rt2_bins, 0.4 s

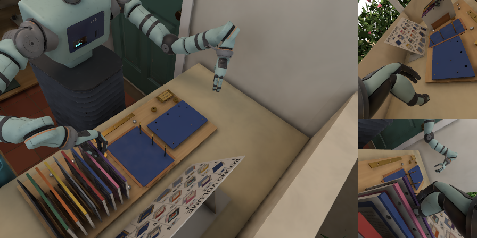R 529 -337 156, 38 2 -93, 11 99 6, 2, tips 13 31 105, 18 46 106, 3 46 105. L 659 175 167, 0 0 -100, -53 85 0, 39, tips 12 -14 104, 18 -65 105, 4 -65 106. Base. Camera 910 -554 858, -29 55 -78, 81 58 10

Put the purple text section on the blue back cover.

0 129 130 166 124 127 128 255 129 134 123 127 123 125 129 125 126 128 128 128 128 128 128 131 128 128 128 128 128 128 128 128 128 128 128 128
